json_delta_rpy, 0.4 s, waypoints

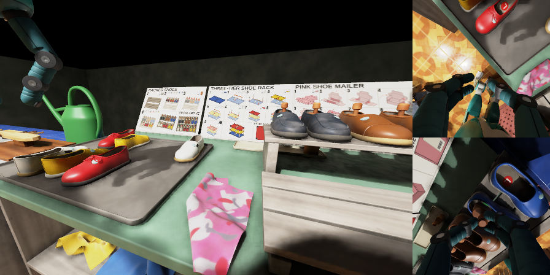R 525 -556 213, 0 9 -100, -93 -37 -3, 8, tips 0 -13 145, 12 12 146, -12 11 146. L 380 248 207, 1 0 -100, 43 -90 0, 24, tips 0 21 146, 12 -20 146, -12 -20 146. Base. Head 0 15. Camera 190 0 202, 97 0 -26, 0 -100 0

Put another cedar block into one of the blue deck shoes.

{"right": {"position": {"x": 0.0, "y": 0.0, "z": -20.0}, "rotation": {"roll": 0.0, "pitch": -0.2, "yaw": 0.0}, "grip": 0.05, "thumb": {"thumb_x": 0.0, "thumb_y": -0.2, "thumb_z": 0.1}}, "left": {"position": {"x": -0.4, "y": -0.3, "z": 0.0}, "grip": 0.20, "thumb": {"thumb_x": 0.0, "thumb_y": -0.4, "thumb_z": -0.2}, "index": {"index_x": 0.0, "index_y": 0.4, "index_z": 0.2}, "middle": {"middle_x": 0.0, "middle_y": -0.1, "middle_z": -0.1}}}
